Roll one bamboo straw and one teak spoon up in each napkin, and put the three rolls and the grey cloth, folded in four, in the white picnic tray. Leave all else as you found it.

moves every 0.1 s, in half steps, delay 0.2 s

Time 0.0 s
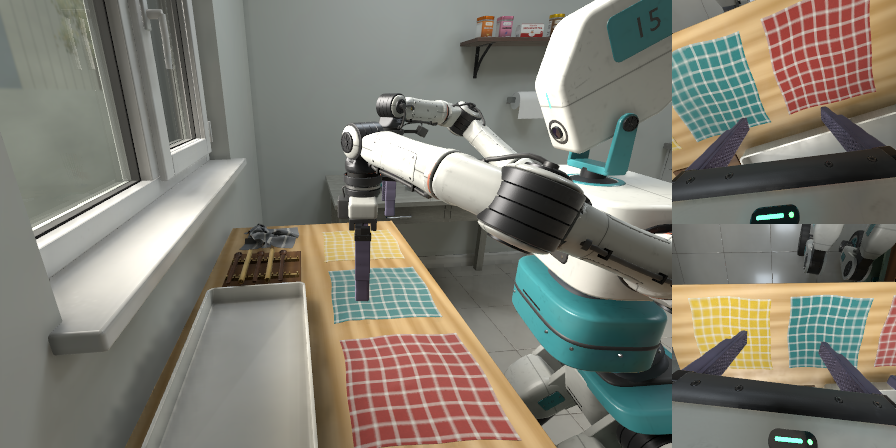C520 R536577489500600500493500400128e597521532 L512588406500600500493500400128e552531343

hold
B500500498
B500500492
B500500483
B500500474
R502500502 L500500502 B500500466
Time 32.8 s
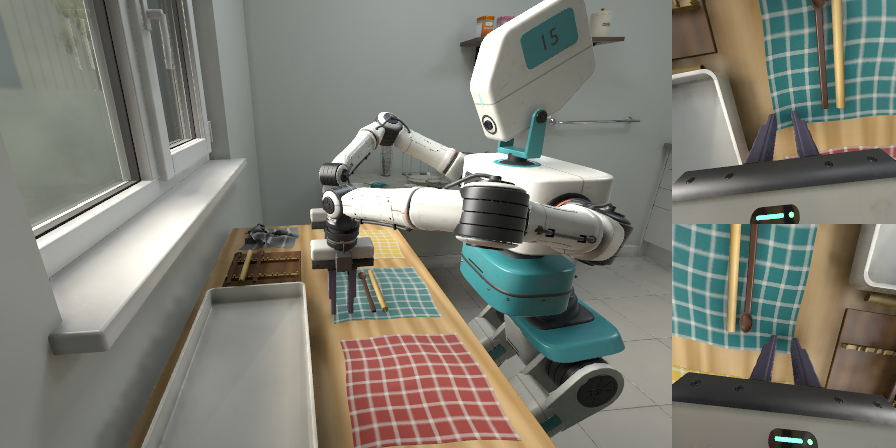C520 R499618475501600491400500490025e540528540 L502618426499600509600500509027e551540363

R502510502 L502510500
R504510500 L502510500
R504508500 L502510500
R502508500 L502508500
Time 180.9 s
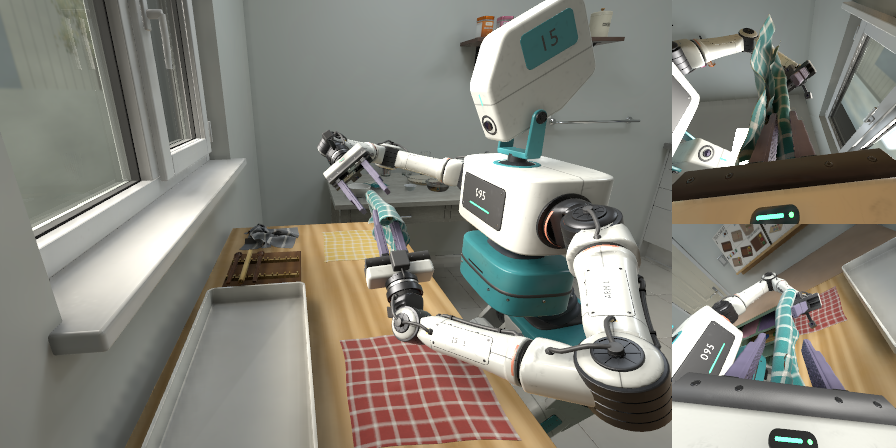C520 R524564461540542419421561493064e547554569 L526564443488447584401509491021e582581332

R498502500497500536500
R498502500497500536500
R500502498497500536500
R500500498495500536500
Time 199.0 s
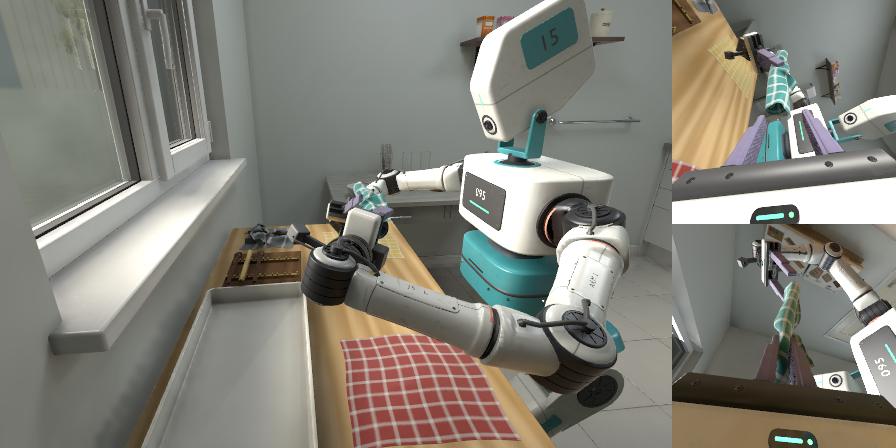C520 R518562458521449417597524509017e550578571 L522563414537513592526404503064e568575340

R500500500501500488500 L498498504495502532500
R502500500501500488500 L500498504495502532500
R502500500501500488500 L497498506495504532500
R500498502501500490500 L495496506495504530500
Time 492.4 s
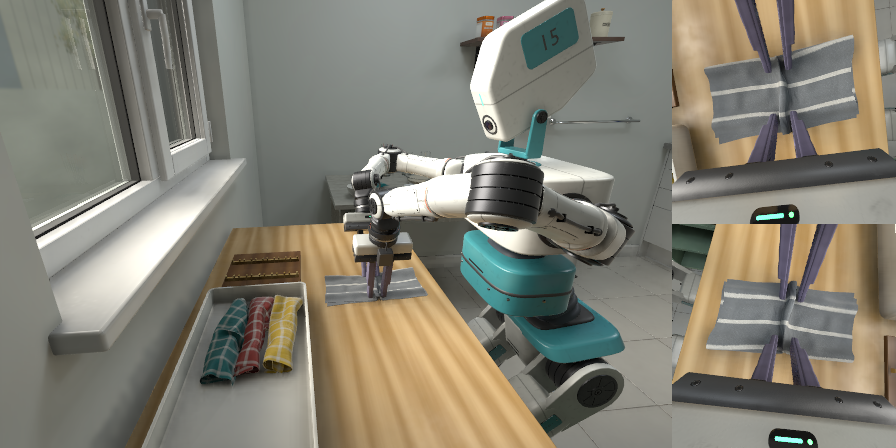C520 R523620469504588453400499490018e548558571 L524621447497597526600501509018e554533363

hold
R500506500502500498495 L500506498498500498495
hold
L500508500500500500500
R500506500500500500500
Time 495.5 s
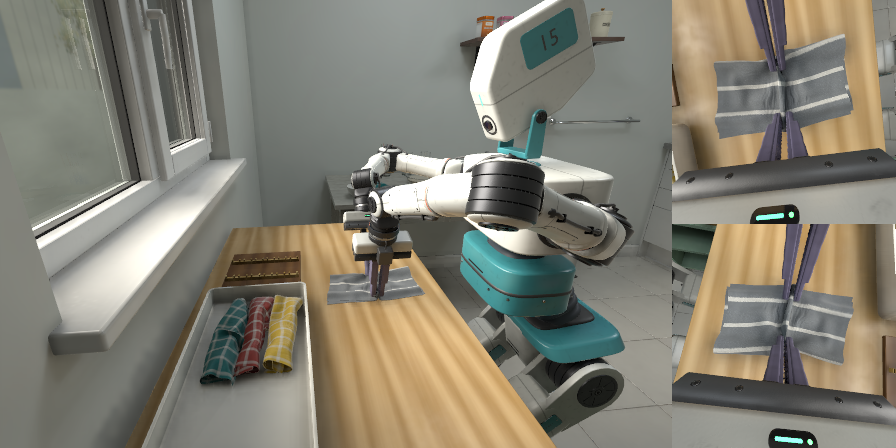C520 R523619469504588453400500491003e548557571 L524620447498597526600500510009e555533363

R500484500 L498484498
R500482500 L500482500
R500480500 L500480500
R500478500 L500478500
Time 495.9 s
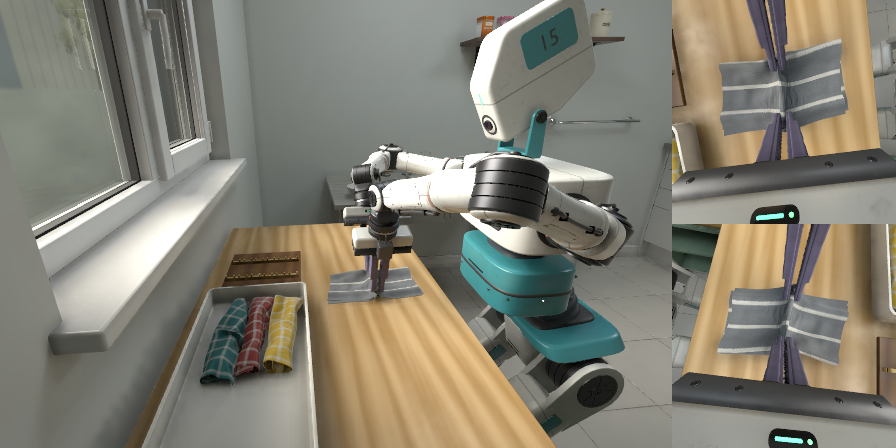C520 R523616469504588453400500491003e548556570 L524616446498597526600500510009e555532363

R500476500 L500476500
R500476502 L500476498
R500476502 L500474500
R500474500 L500474500
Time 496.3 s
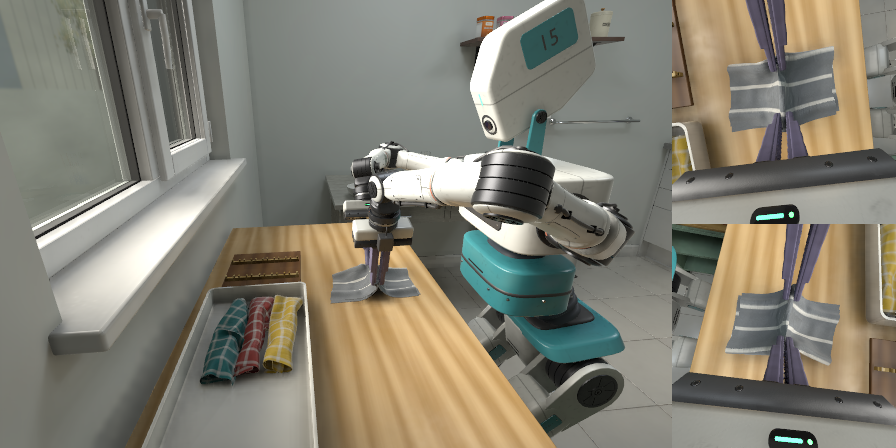C520 R523611469504588453400500491003e548554570 L524612446498597526600500510009e557530362

R500472500 L500474500
R502472500 L500474500
R500472500 L500474498
R500474500 L500472500
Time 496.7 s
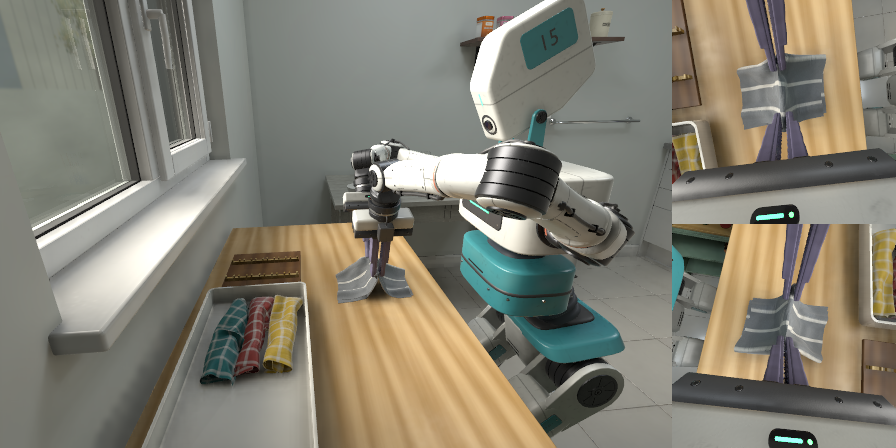C520 R523605469504588453400500491003e548552570 L524606447498597526600500510009e558528362

R500474500 L500472500e510482503
R500474502 L500474500e510482503
R500472500 L500474500e506490501
R500470500 L500472498
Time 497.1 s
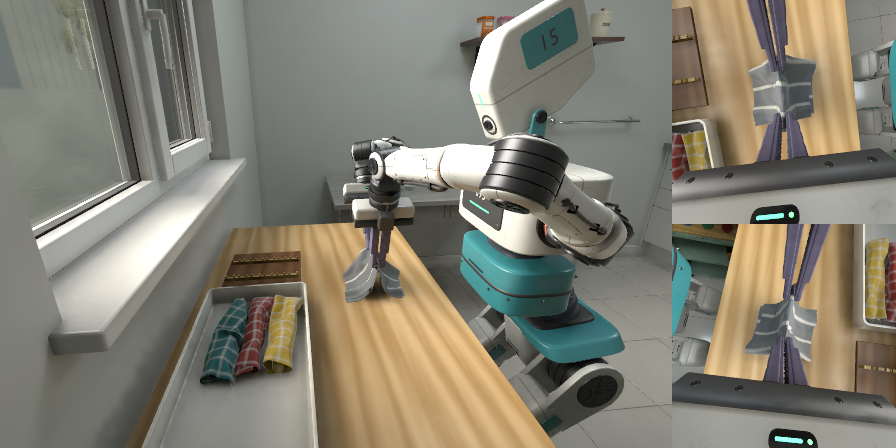C520 R523599469504588453400500491003e548550570 L524599446498597526600500510009e559525362

R500470500 L500470498
R500468500e501482494 L500468498
R500466498e503476494 L500466498
R500466498e501482494 L500466498
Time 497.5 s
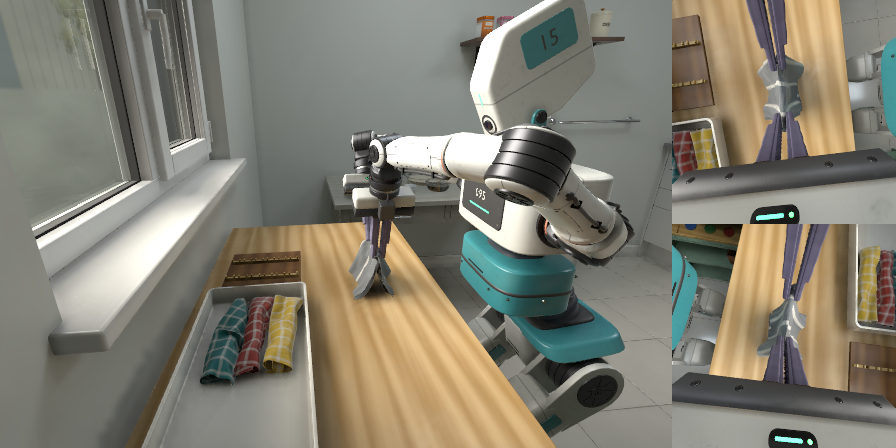C520 R523592469504588453400500491003e548547569 L524593446498597526600500510009e561523362

R500468498 L500468498
R500470498 L500470498
R500472500 L500470498
R500474500 L500474498
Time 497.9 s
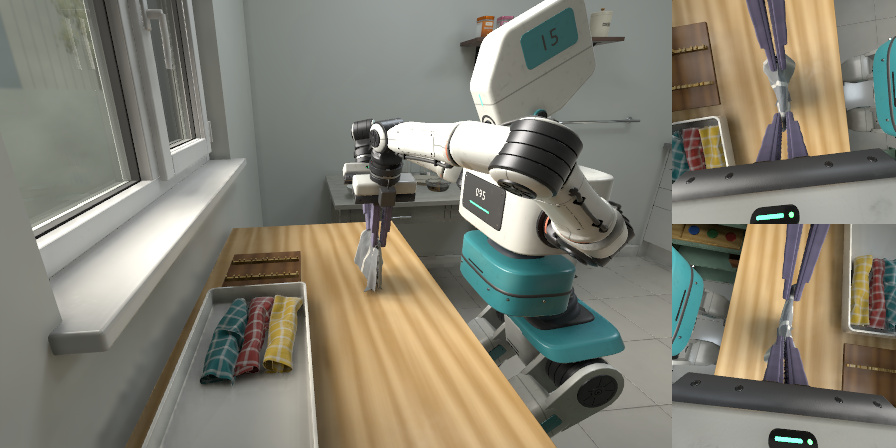C520 R523585469504588453400500491003e548543567 L524585446498597526600500510009e562521363

R500480498 L500480498
R500484498 L500486498
L500492500
hold
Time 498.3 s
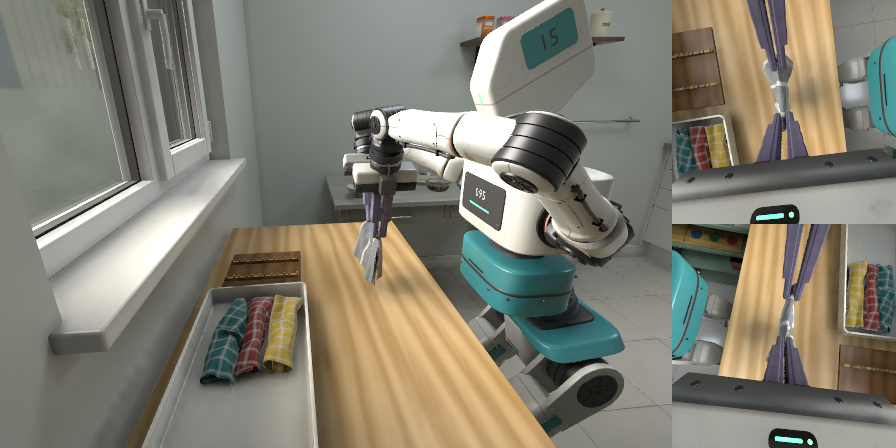C520 R523579468504588453400500491003e548541566 L524579446498597526600500510009e563520363

hold
hold
hold
B494500500
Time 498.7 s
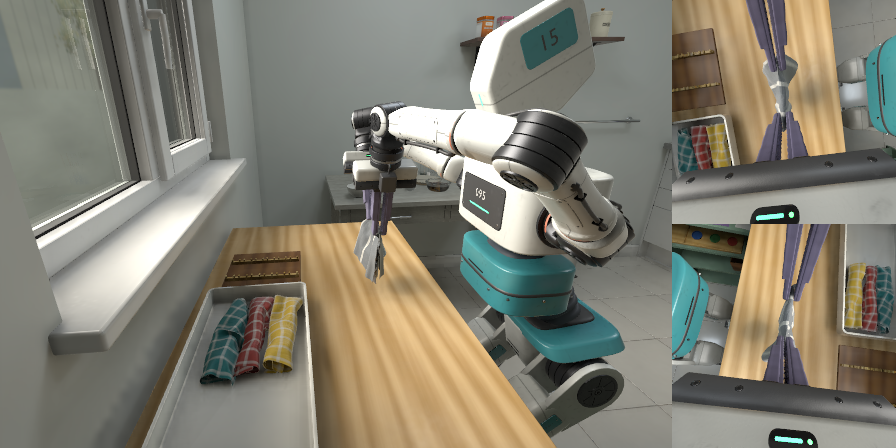C520 R523578468504588453400500491003e548541566 L524578446498597526600500510009e563519363

B482500500
B468500500
R504496500 L504498498500500502500 B456500500
B447500500
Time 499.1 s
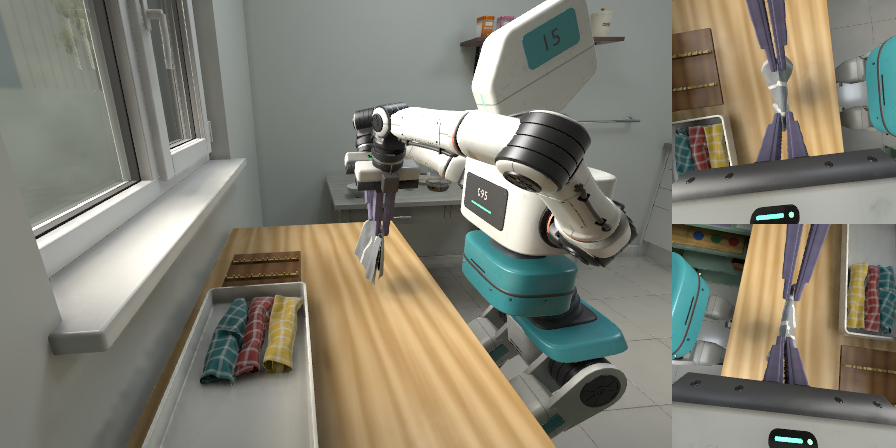C520 R526578469505588453400500491003e551541566 L527579446498597526600499510009e566519364

B442500500
B442500501
B446500501
L498500500 B453500500
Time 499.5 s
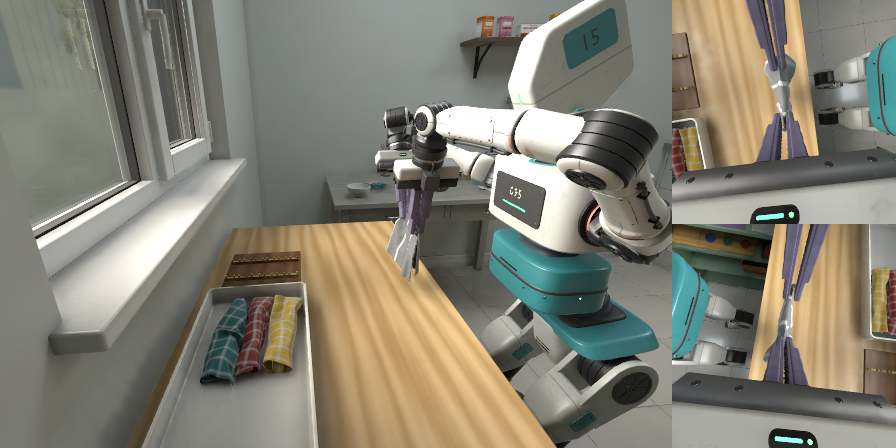C520 R548578470504588453400500491003e573541568 L550579447498597526600500510009e589519365

B464500500
B477500500
hold
B500500506
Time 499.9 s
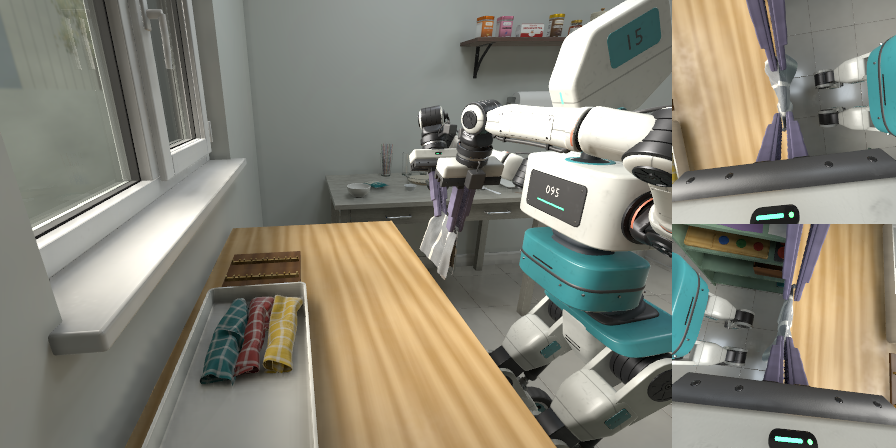C520 R570578472504588453400499491003e594541570 L571578449497597526600500510009e610519367

B502500517
B500500530
B499500541
R500500498 B499500551
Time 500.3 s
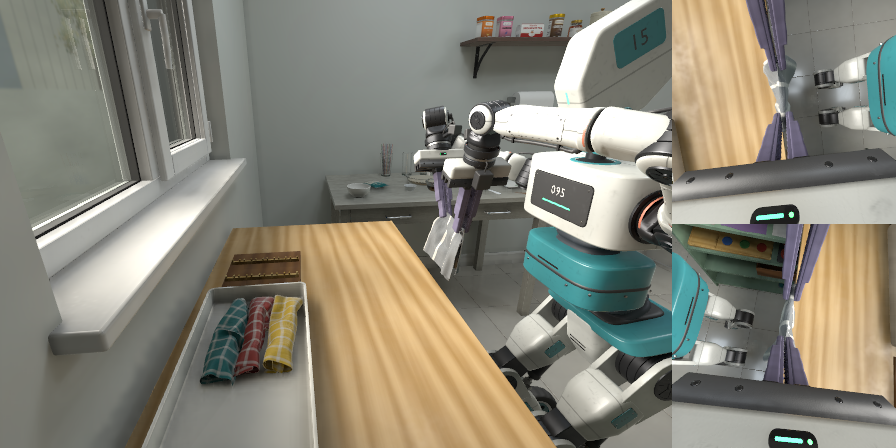C520 R571578470505588453401500488003e594541568 L573579447497597526599500512009e614519366

L500500498 B500500560
R500500498500498500500 B500500566
B500500571
L502500498 B500500574
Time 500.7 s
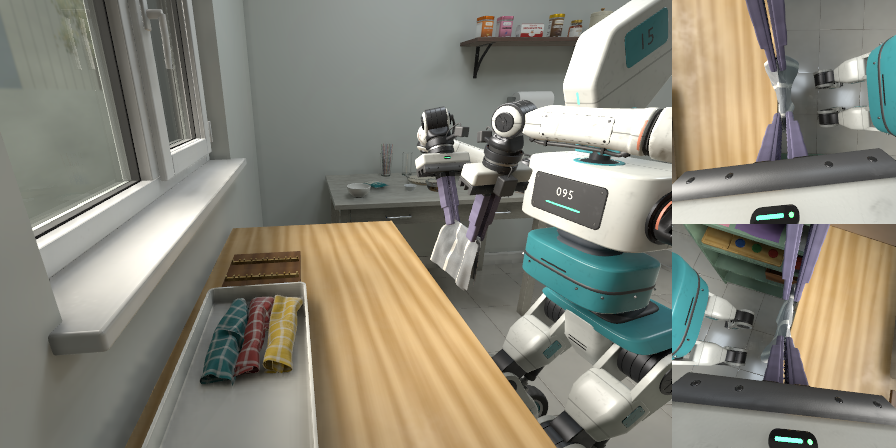C520 R572578454512588455404500473003e579540555 L577578432493597525596500527009e630519358

B500500575
B500500574
B500500570
B500500565
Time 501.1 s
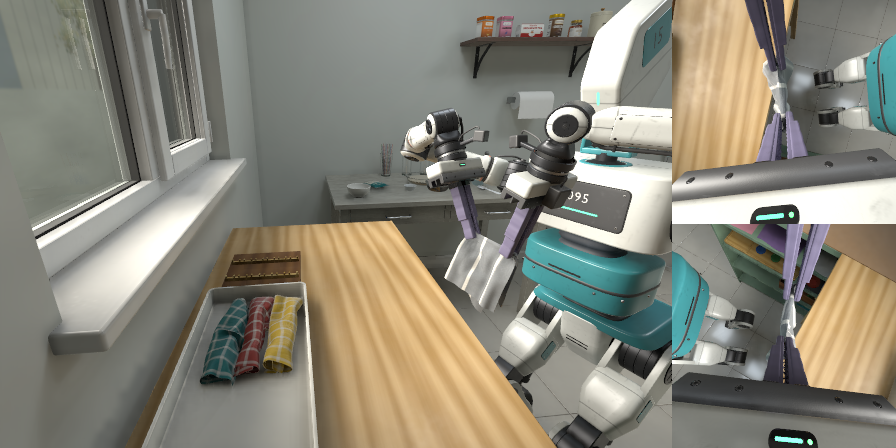C520 R577578432523588459413500451003e561541531 L587578411487597523588500548009e656519351

B500500558
B500500549
R498500502 L498500500 B500500539
L498500502 B500500528
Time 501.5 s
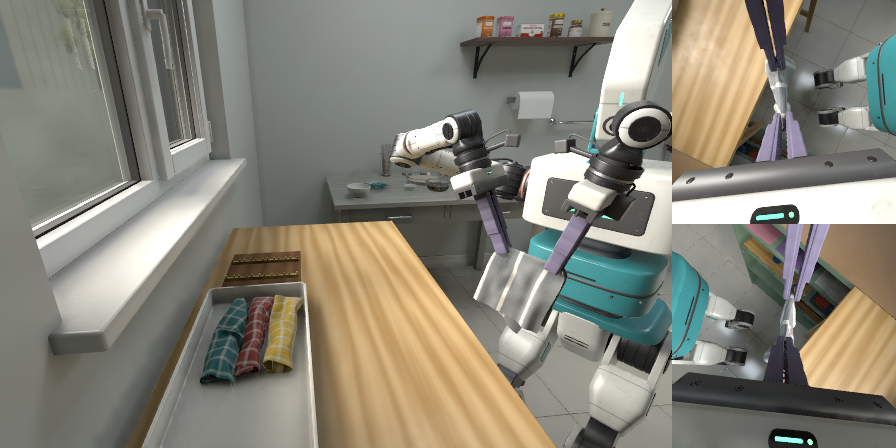C520 R585578415530588464423500436003e550541507 L599578397483597520578500563009e679520350

B500500516
R498500504500502500500 B501500503
B508500489
B520500474
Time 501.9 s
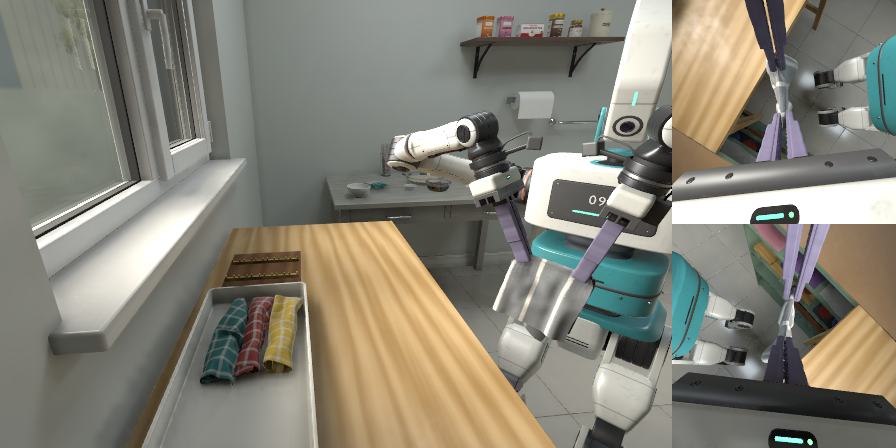C520 R591578405534588467430500428003e547541496 L607579389481597518570500571009e689519351

L496502498 B532499461
B542498450
R498500502 L498500502 B550497440
B555497433
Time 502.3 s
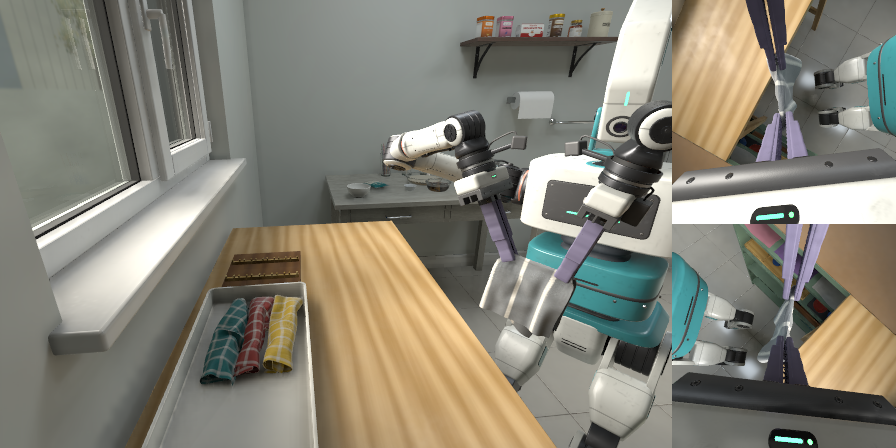C520 R581578406530588465425499434003e544541500 L596578389482597519575500566009e676519345

R498500502 B558497429
B558496428
B556496431
B552496436
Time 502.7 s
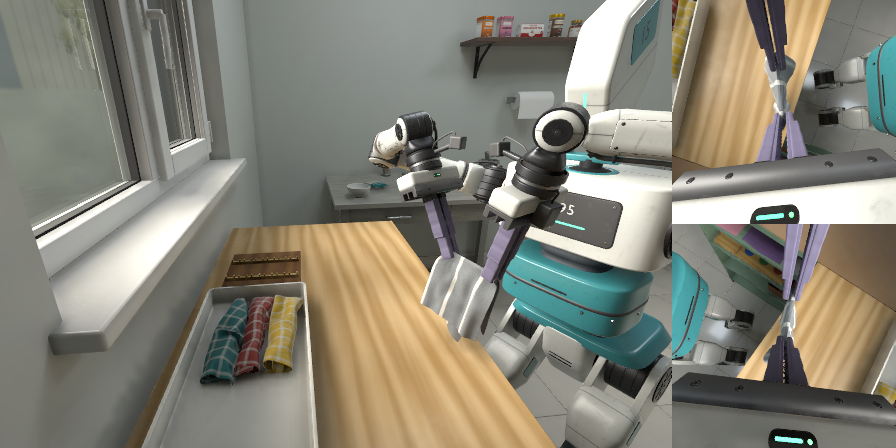C520 R556578410524588460415500448003e535541510 L568578390486597522585500552009e633519332

B546497443
B538498454
B527499466
R502498498 B516500480
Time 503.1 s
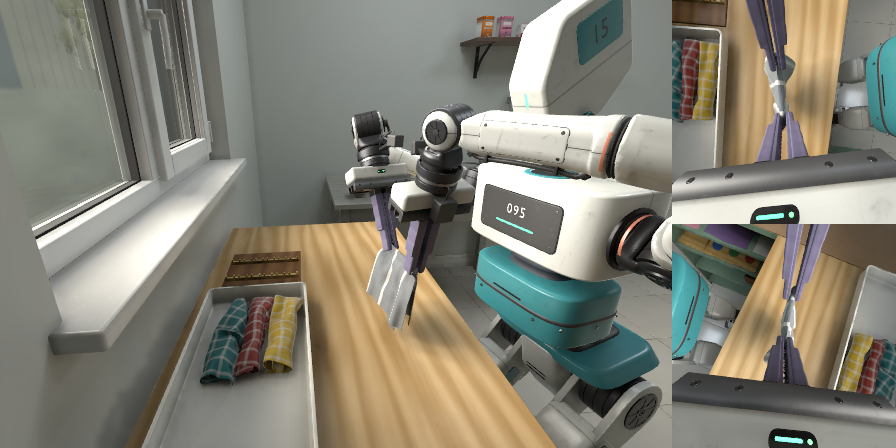C520 R525578421515588455405500468003e528541522 L532579400492597525595500532009e588519328

L502498498
L502498496
hold
hold
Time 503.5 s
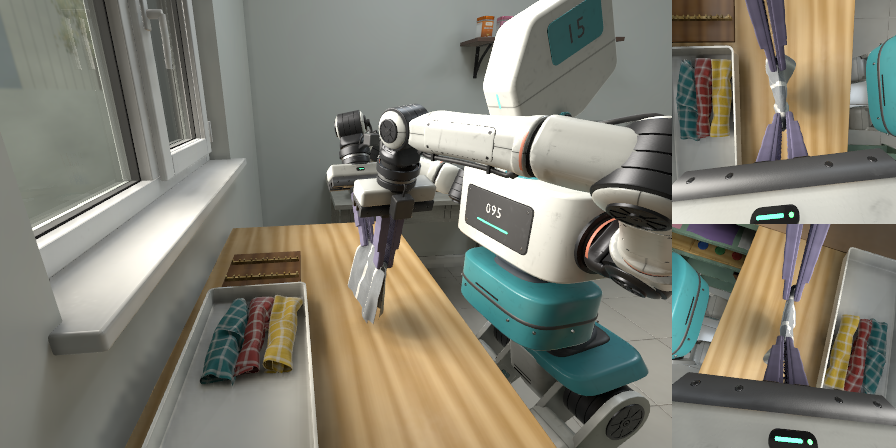C520 R517578426512588455403500475003e526541526 L521579404494597525597500525009e573519329

hold
hold
R500500500
hold
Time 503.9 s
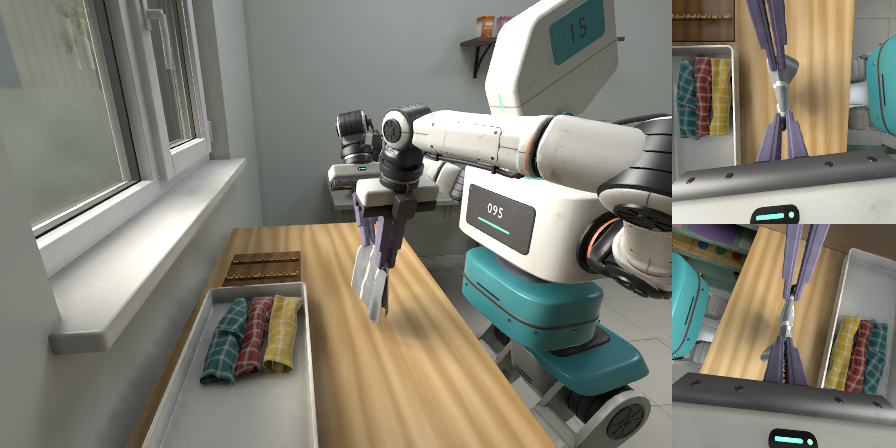C520 R517578426512588455403500475003e526541526 L522578403493597525597500525009e574519328

hold
hold
hold
hold
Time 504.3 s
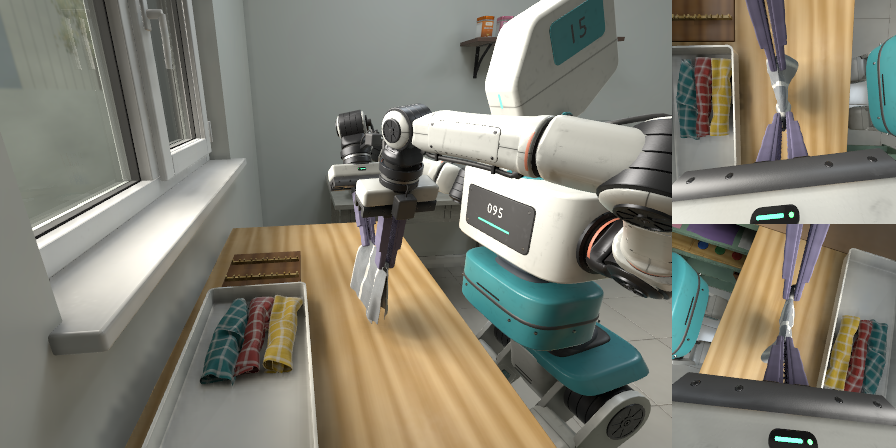C520 R517578426512588455403500475003e526541526 L522578403493597525597500525009e574519328

hold
hold
hold
hold
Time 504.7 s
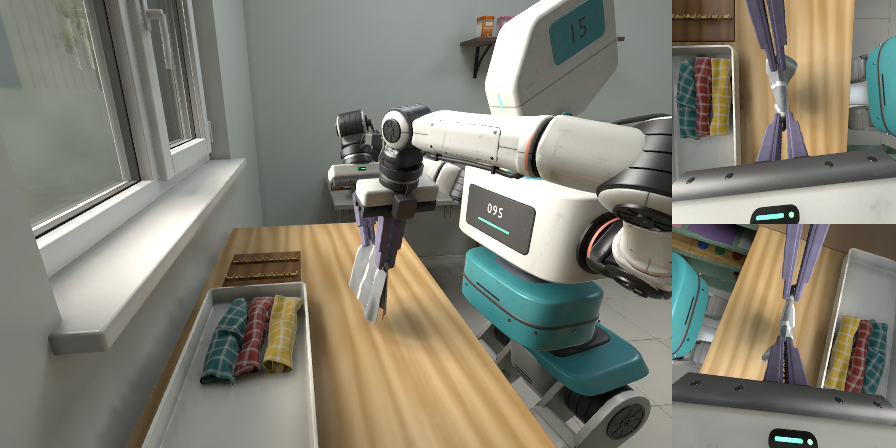C520 R517578426512588455403500475003e526541526 L522578403493597525597500525009e574519328

hold
hold
hold
R498500482500504500500 L496500482500502500500
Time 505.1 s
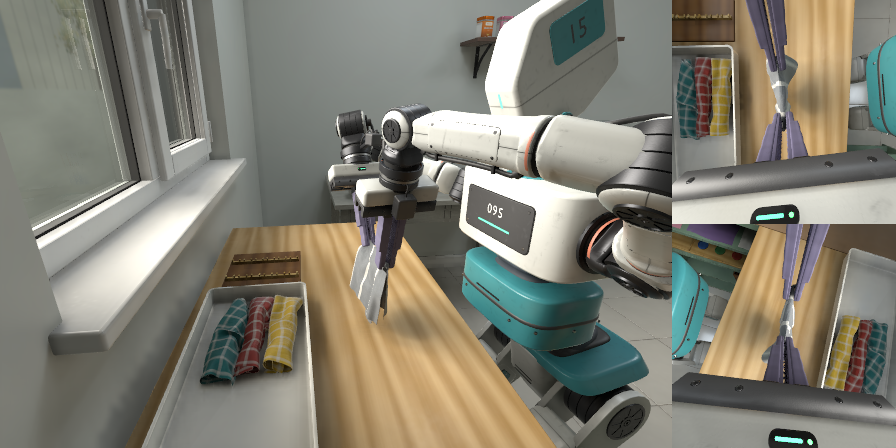C520 R517578426512588455403500475003e526541526 L522578403493597525597500525009e574519328

R498500462500506500500 L492502461500506502500
R497502445500508500500 L491502445500510502500
R494502439500510500500 L490502437498510502500
R492502435500512502500 L488502433498510502500
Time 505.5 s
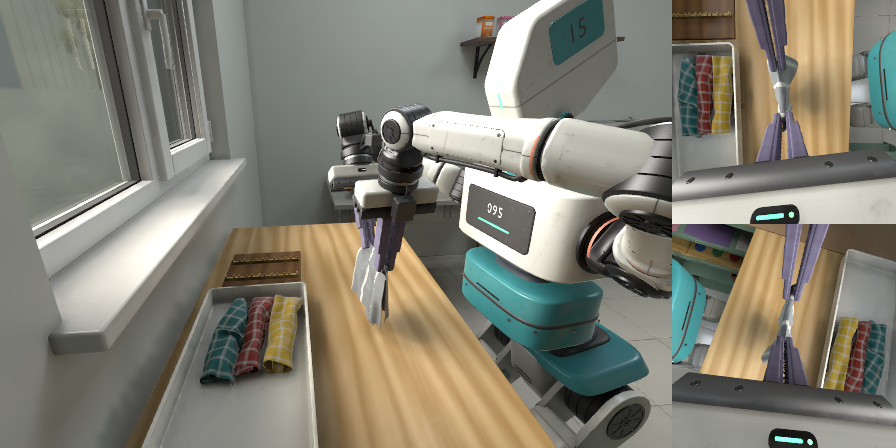C520 R517578422511588455403500477003e525540523 L521578399493597525597501523009e575521326

R492502431500512502500 L487504428498510502500
R492502429498510502500 L485504428498510502500e519518474
R490502431498510504500 L483504428498510502500e518516478
R488502435 L482504434e514516481
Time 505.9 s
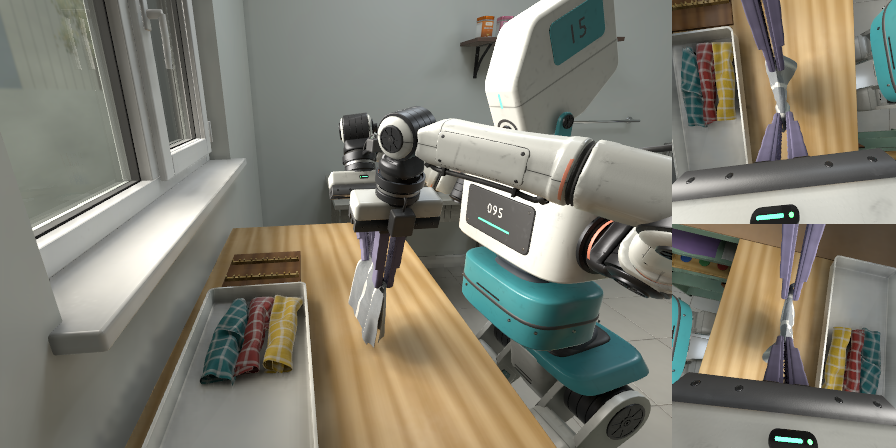C520 R515579407507589454401500485003e521537510 L519579385494597525599502515009e578526319

R488504439499504506500 L482506438500504502500e509514485
R483506444499504508500 L479506444
R481506448497502508500 L477508448498500504500
R477508450497500508500 L475510447497500506500
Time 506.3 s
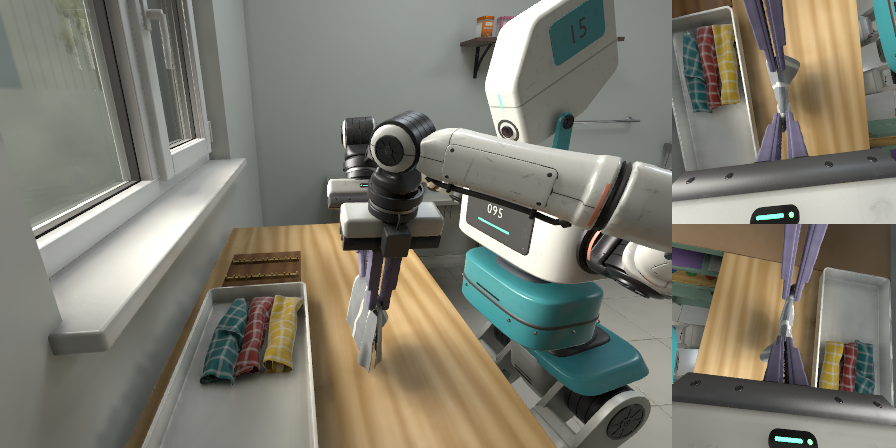C520 R513580393502589454401497490003e520534497 L515580370494597525599504510009e582529314

R473512447497500510500 L473512447499500508500
R471514449499500510500 L471514447499500510500
R468516453499500510500e504500456 L468514451499500512500
R466516457499500510500 L468516457497500512500
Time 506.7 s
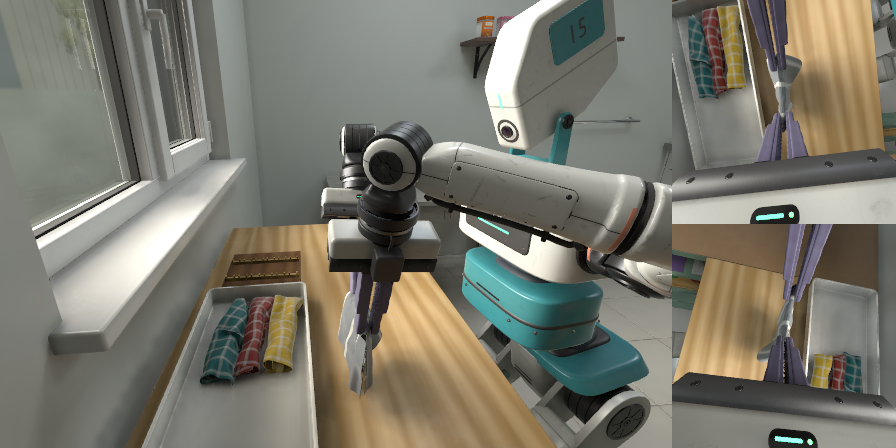C520 R509581382497588453401492491003e519534486 L510582360491596525599507509009e583533312

R465516463499500512500 L467516463497500512500
R465516471497500510500 L467514469499500512500
R464514477497502510500 L466514477499498512500
R463512485499502510500 L465514485499498510500
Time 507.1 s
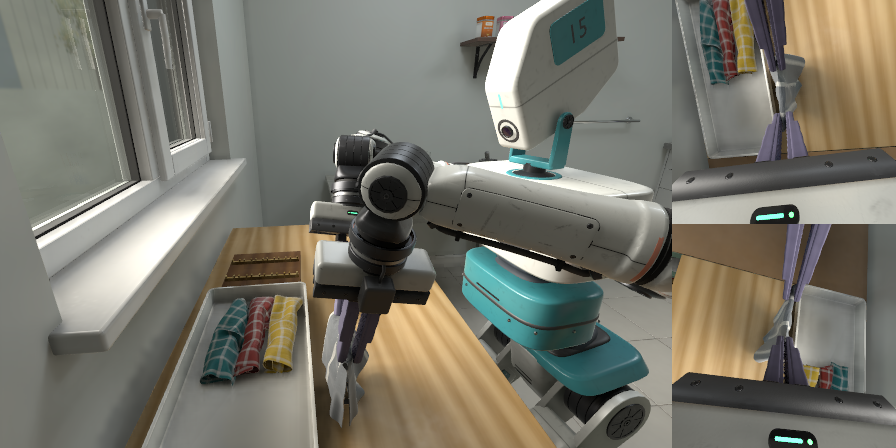C520 R501585371490587453402484490003e520535476 L502586348482595524598516509009e584536309

R465512489499500512500 L465512487499500510500e492502503
R465512491499500512500 L463512491499500512500
R463512491499500512500 L463512491497500512500
R463512493499500510500 L465512493499500512500
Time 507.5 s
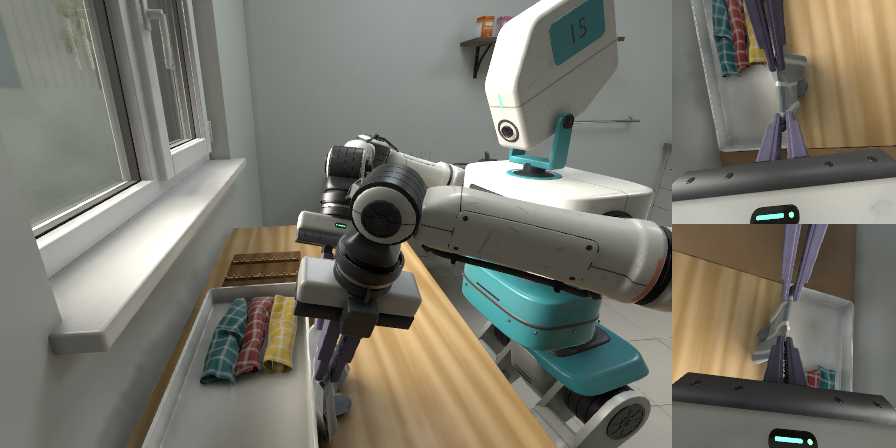C520 R493588367483586452403476491003e520537473 L495589344475594524597524509009e583538309

R462512495499500510500 L465512493499500512500
R464512495499500510500 L465514493499500510500
R464514495499500510500 L464514495499500510500
R466518495499500510500 L464516497499500510500
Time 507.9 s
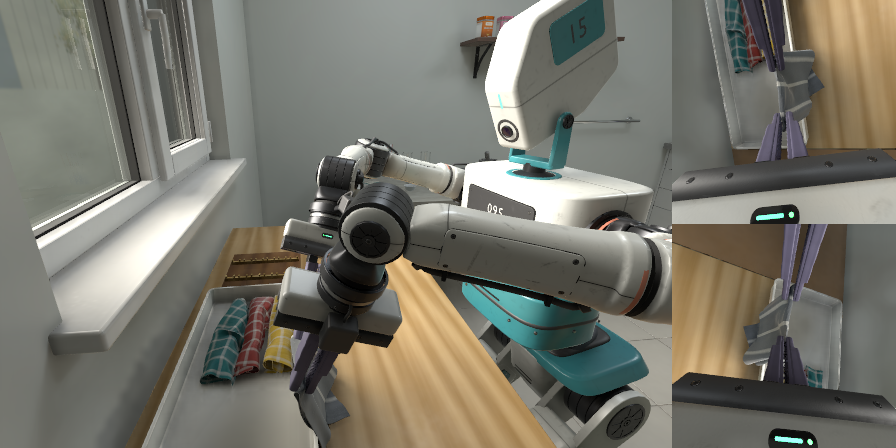C520 R485591365477584451406469491003e520539470 L486591342467592523594532509009e581540310

R466520497499500510500 L464520497499500508500
R464522497497502508500 L464522497499500508500
R462524498497502508500 L462524497499500508500
R462524497499500508500 L464524497499500508500
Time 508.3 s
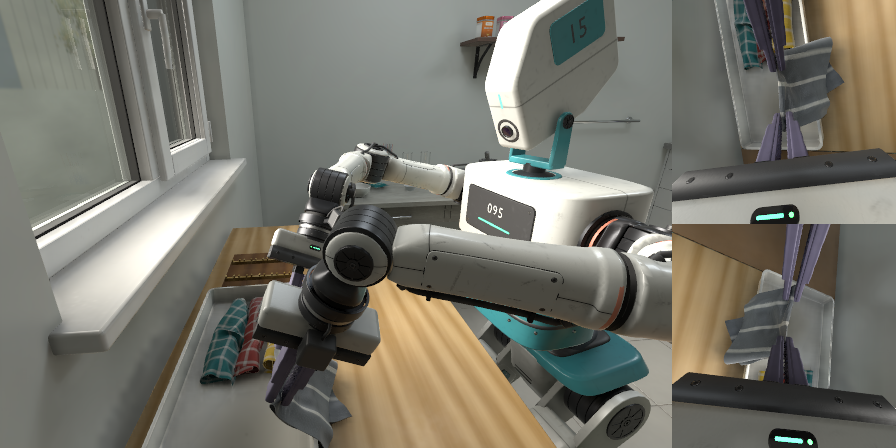C520 R478594364471582451408462491003e520542469 L479595342461589522592538508009e578543311

R464524497499500508500 L466524497499498508500
R468524497499500508500 L468524495499500508500
R472522497499500506500 L472522497497500506500
R476518498500500504500 L476518498498500504500
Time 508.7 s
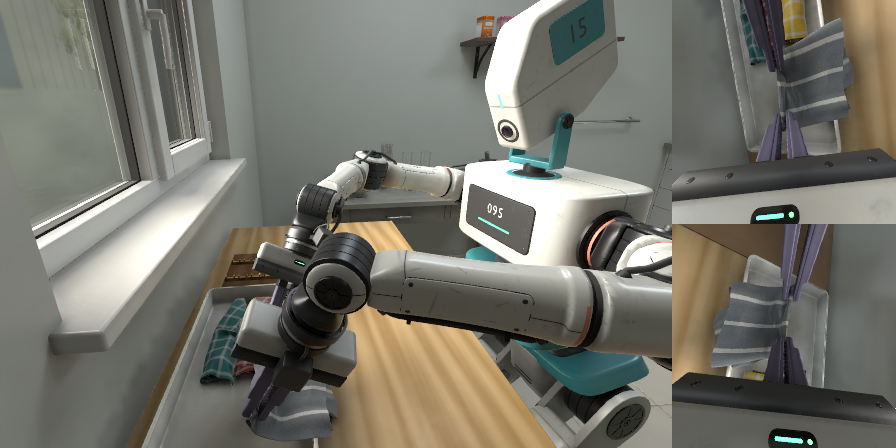C520 R469600363466580450410457492003e519547467 L470601341456587522590543509009e574546312

R484512499500500504500 L482512498500500504500
R492506499 L492506499
hold
hold
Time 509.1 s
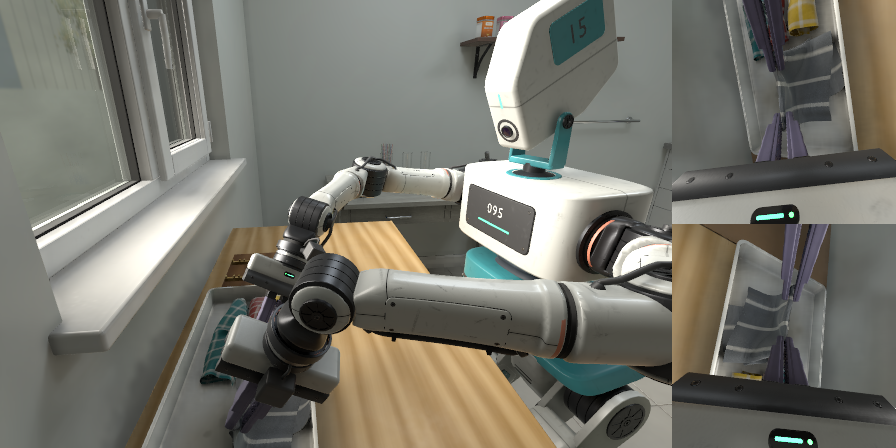C520 R464604363463578449412453491003e519550465 L465605340453586521588547508009e571549314

L500500500
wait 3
L502500498
hold
L500500500
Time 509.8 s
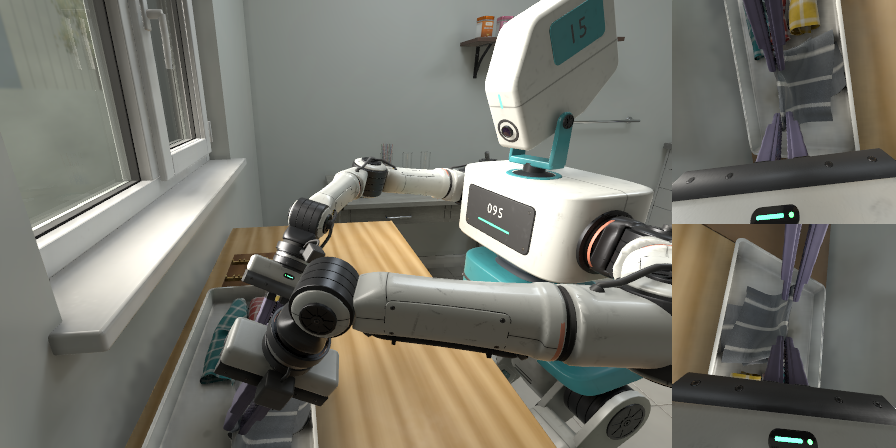C520 R463604363463578449412453492003e519550465 L465605340452585521588547508009e571549314

hold
R498502500 L496502500
R492504499500500502500 L492506497500500502500
R486508497 L486510497
R482512496500500504500 L482512496500500504500
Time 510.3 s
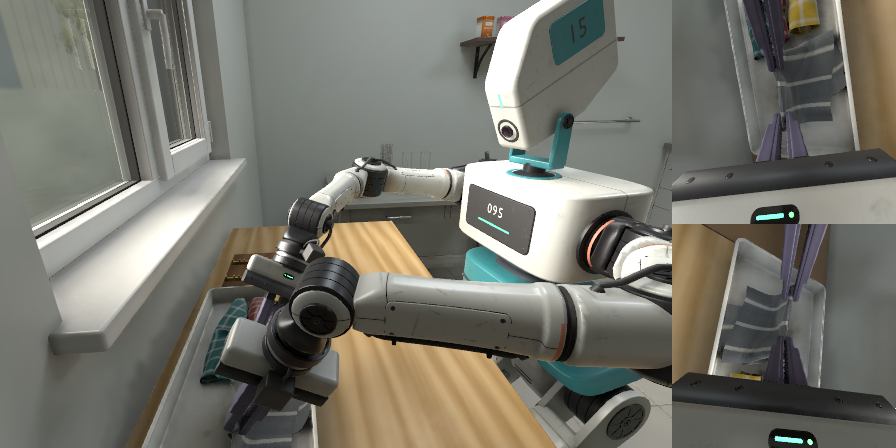C520 R463604363463578449412453492003e519550465 L465605340452585521588547508009e571549314

R480514496 L480512494500500504500e487502509
R478514496500500504500 L478512494500500504500
R478512496499502506500 L478512496500500504500
R478510498 L480514496500498504500
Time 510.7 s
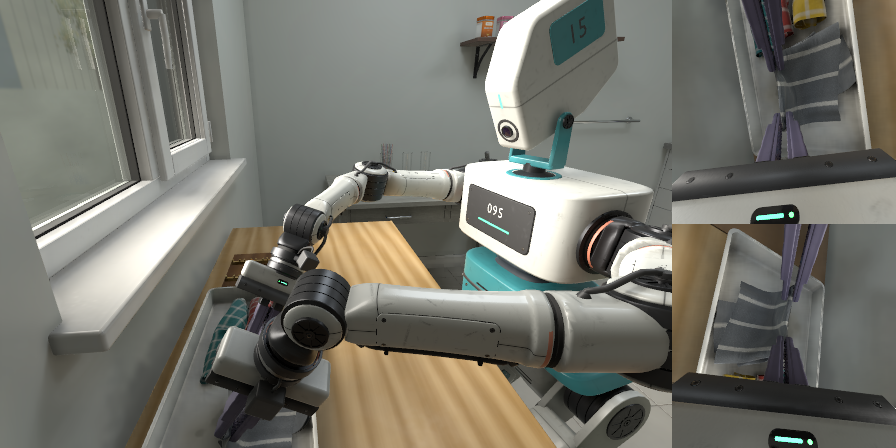C520 R460607362462577449413451491003e519552463 L461608339451584521587549508009e569550315

R480510498500500504500 L480510496500500504500
R480510498 L478510496500500504500
R478510498500500504500 L478510496500500504500
R478508496500500504500 L478510496498500504500
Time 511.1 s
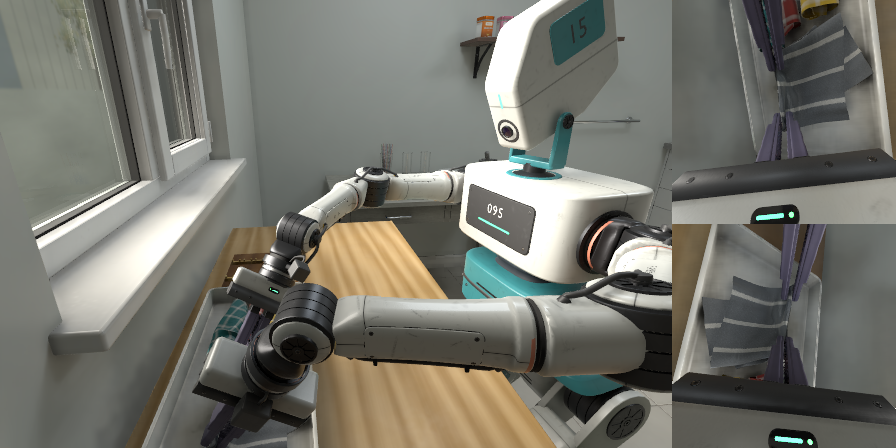C520 R455609361459576449415449492003e520555461 L457610338448583521585551508009e566552318

R478510496500500504500 L478510498498500504500
R478510498500500504500 L480508498500498504500
R480508498500500504500 L480508498
R480506498500502504500 L482508498500500502500
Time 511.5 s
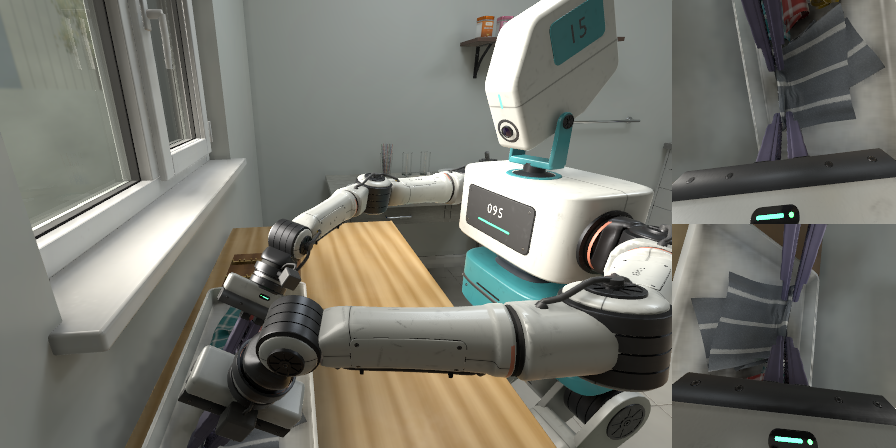C520 R450612361458575449416447492003e521558457 L452613338446582521584554507009e563555320

R484506499 L484506497500500504500
R488504499500500502500 L488504497
R492504499 L492504499
hold
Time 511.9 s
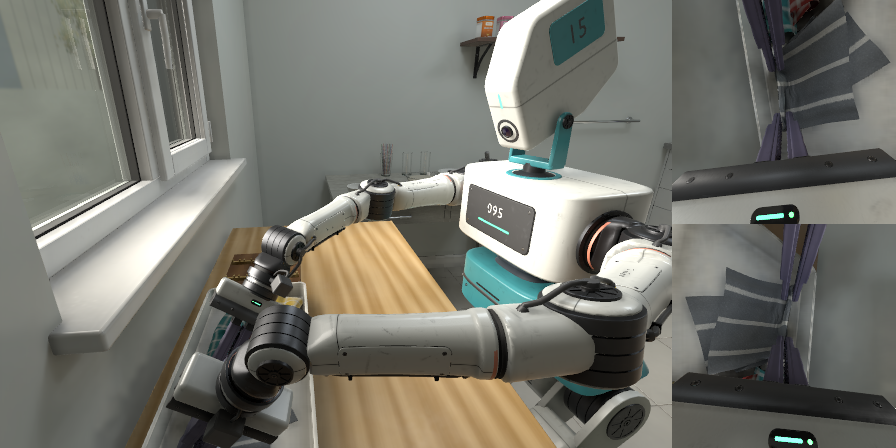C520 R446613360456574449417445492003e523561453 L448614337444580521583556508009e561557323

hold
hold
R506488501 L506488499
R512480501 L512478499
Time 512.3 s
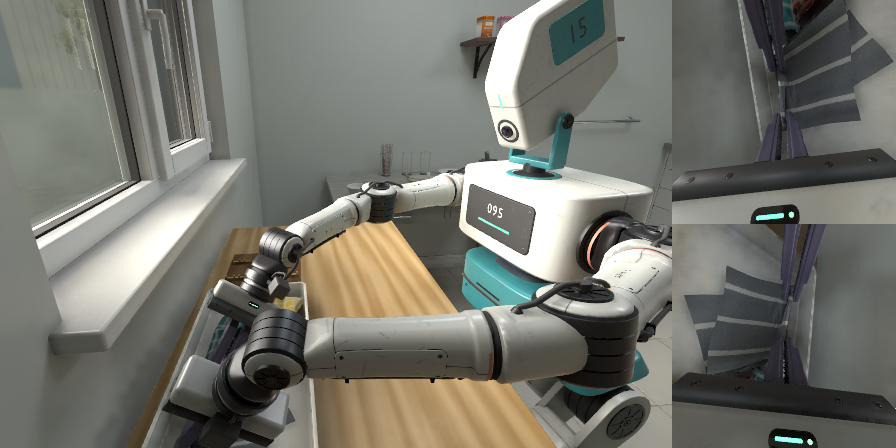C520 R445614360455573449417444492003e524562452 L447615337444580521583556508009e560558324

R518472502 L518470500
R520468500 L518468500
R520464502 L520462500500502498500
R522460502500500498500 L522460502
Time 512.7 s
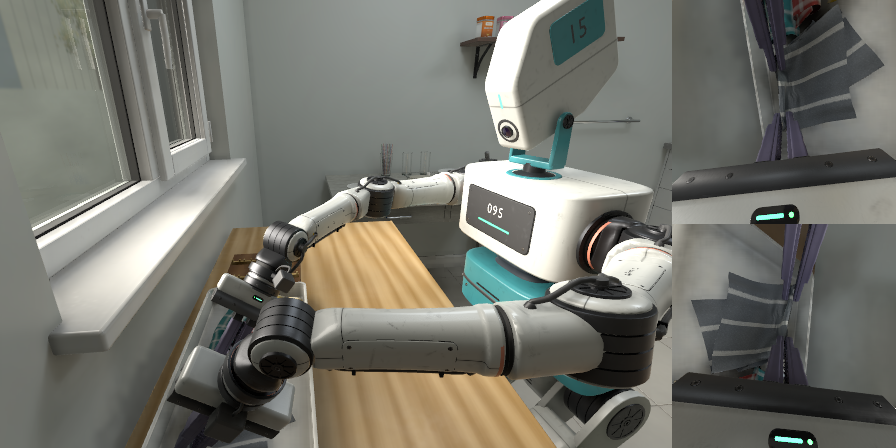C520 R448610360455573449417444492003e522559455 L449611337444580520582556508009e562555321

R524460502 L524460502
R524458500 L524458500
R524458502 L526460500500500498500
R526460502500500498500 L526460502
